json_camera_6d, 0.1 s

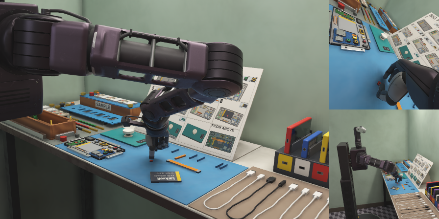R -36 138 991, -3 97 23, 3 -23 97, 5, tips 15 26 91, 15 52 92, 5 36 63, -8 34 55, -18 33 50. Base. Camera 387, 3 -97 -24
{"arm": {"position": [-0.036, 0.138, 0.991], "rotation": [-0.999, -0.033, 0.025, 0.032, -0.233, 0.972], "gripper": 0.005, "thumb": [0.015, 0.026, 0.091], "index": [0.015, 0.052, 0.092], "middle": [0.005, 0.036, 0.063], "ring": [-0.008, 0.034, 0.055], "little": [-0.018, 0.033, 0.050]}, "base": [0.000, 0.000, 0.000]}

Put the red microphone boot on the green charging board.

{"arm": {"position": [-0.036, 0.140, 0.991], "rotation": [-0.999, -0.034, 0.028, 0.036, -0.233, 0.972], "gripper": 0.005, "thumb": [0.015, 0.026, 0.091], "index": [0.015, 0.053, 0.092], "middle": [0.005, 0.036, 0.063], "ring": [-0.008, 0.034, 0.056], "little": [-0.017, 0.033, 0.050]}, "base": [0.000, 0.000, 0.001]}
